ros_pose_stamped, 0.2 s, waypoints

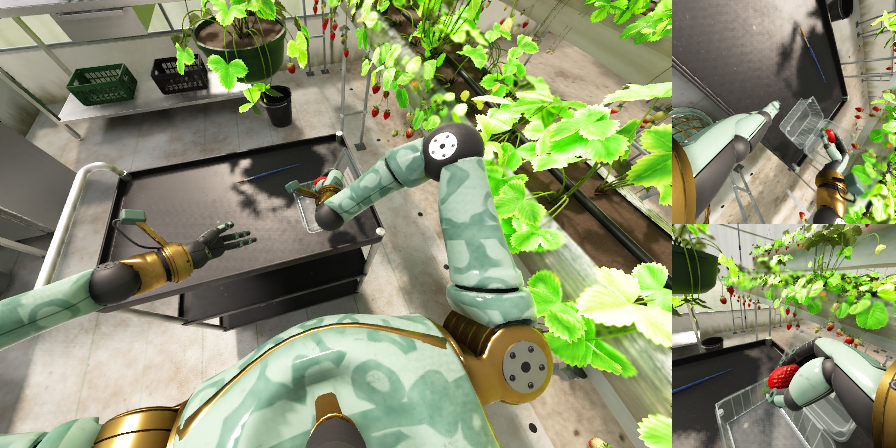R 495 -78 974, 60 32 -73, 57 -81 12, 23, tips 12 22 105, 18 56 105, 4 57 105. L 364 91 1048, 24 -97 4, -35 -5 94, 25, tips 47 -87 62, 22 -121 81, 4 -129 86. Camera 120 -16 1432, 47 -13 -87, -27 -96 0
right_pose: {position: {x: 0.4949, y: -0.0784, z: 0.9742}, orientation: {x: -0.880, y: -0.302, z: -0.362, w: 0.059}}
right_gripper: {position: 0.0226}
right_thumb: {thumb_x: 0.0125, thumb_y: 0.0215, thumb_z: 0.1045}
right_index: {index_x: 0.0179, index_y: 0.0562, index_z: 0.1054}
right_middle: {middle_x: 0.0038, middle_y: 0.0572, middle_z: 0.1052}
left_pose: {position: {x: 0.3645, y: 0.0910, z: 1.0477}, orientation: {x: 0.692, y: -0.037, z: 0.214, w: 0.689}}
left_gripper: {position: 0.0252}
left_thumb: {thumb_x: 0.0466, thumb_y: -0.0871, thumb_z: 0.0623}
left_index: {index_x: 0.0221, index_y: -0.1213, index_z: 0.0808}
left_middle: {middle_x: 0.0036, middle_y: -0.1286, middle_z: 0.0857}

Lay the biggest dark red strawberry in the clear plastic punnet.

right_pose: {position: {x: 0.4807, y: -0.0670, z: 0.9523}, orientation: {x: -0.887, y: -0.326, z: -0.325, w: 0.050}}
right_gripper: {position: 0.0081}
right_thumb: {thumb_x: 0.0133, thumb_y: 0.0358, thumb_z: 0.1004}
right_index: {index_x: 0.0177, index_y: 0.0470, index_z: 0.1027}
right_middle: {middle_x: 0.0032, middle_y: 0.0531, middle_z: 0.1036}
left_pose: {position: {x: 0.3644, y: 0.0910, z: 1.0477}, orientation: {x: 0.692, y: -0.037, z: 0.214, w: 0.689}}
left_gripper: {position: 0.0258}
left_thumb: {thumb_x: 0.0466, thumb_y: -0.0871, thumb_z: 0.0624}
left_index: {index_x: 0.0222, index_y: -0.1224, index_z: 0.0799}
left_middle: {middle_x: 0.0039, middle_y: -0.1294, middle_z: 0.0850}
